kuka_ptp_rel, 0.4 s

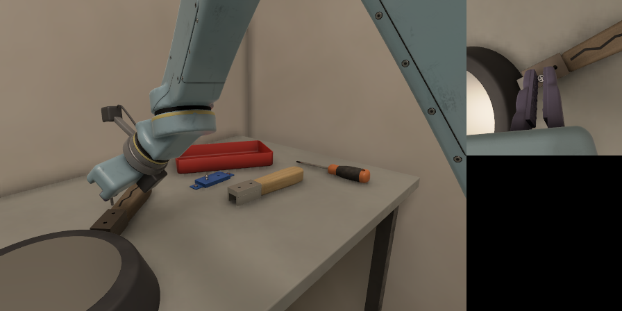R joints -24 26 -26 118 -67 -31 -108, 616 81 83, 65 31 -70, 42 -91 0, 8. Torso joints 430. Camera 140 272 293, 68 -67 -31, -70 -71 -1

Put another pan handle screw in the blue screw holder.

PTP_REL {A1 7.18, A2 1.79, A3 -2.61, A4 -2.49, A5 -2.86, A6 0.44, A7 5.29}
GRIP(0.0)
